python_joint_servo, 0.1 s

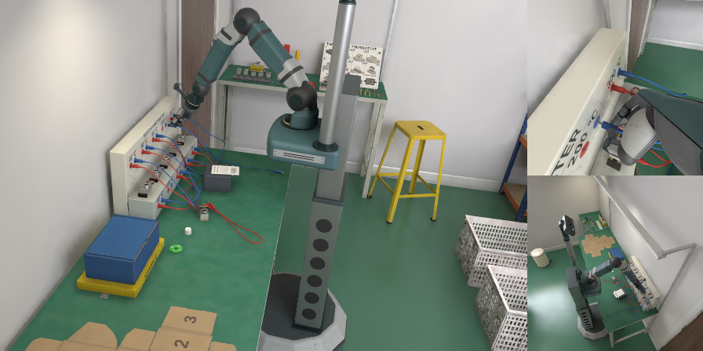R joints 16 41 111 0 87, 619 -127 987, 51 48 -72, 8 -85 -51, 2, tips 18 33 108, 19 54 110, 6 45 62. Torso joints 769. Base. Camera -120 1718 1824, 15 -87 -47, -97 -21 8
arm.servo_j([0.284, 0.715, 1.940, -0.007, 1.526])
arm.gripper.move(0.002)
arm.move_thumb(0.018, 0.033, 0.108)
arm.move_index(0.019, 0.054, 0.110)
arm.move_middle(0.006, 0.045, 0.062)
torso.move(0.769)
base.move(0.000, 0.000, 0.000)

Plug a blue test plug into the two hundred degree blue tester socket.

arm.servo_j([0.279, 0.726, 1.920, -0.006, 1.523])
arm.gripper.move(0.000)
arm.move_thumb(0.018, 0.045, 0.100)
arm.move_index(0.023, 0.035, 0.096)
